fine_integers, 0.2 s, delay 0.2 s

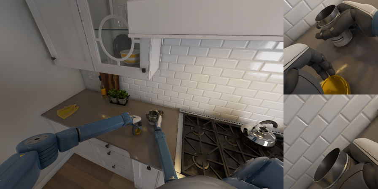R 805 -425 79, 95 30 -9, 30 -95 0, 19, tips 22 40 174, 30 89 176, 7 72 175, -18 81 172, -39 123 155. L 711 -248 35, -1 0 -100, -67 74 0, 77, tips 22 -15 176, 34 -114 178, 9 -114 178, -15 -61 80, -31 -60 72. Camera 141 -40 819, 76 -35 -54, -41 -91 0
80536,-42517,7862,-21511,-3313,-19700,1867,2210,4033,17384,2984,8863,17600,658,7198,17504,-1798,8054,17191,-3918,12349,15547,71054,-24840,3461,11325,-29207,0,7735,2181,-1540,17646,3364,-11364,17809,904,-11446,17759,-1474,-6055,7950,-3125,-5964,7227

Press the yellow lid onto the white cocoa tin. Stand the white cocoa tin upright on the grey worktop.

79749,-41198,11162,-21373,-3496,-19589,374,2308,5908,16946,2943,7918,17398,664,7074,17451,-1725,7514,17020,-3856,12418,15569,71039,-25544,12055,11321,-29202,-31,6241,2368,-4629,17239,3266,-9933,17580,882,-9908,17449,-1509,-6096,7895,-3029,-5893,7204
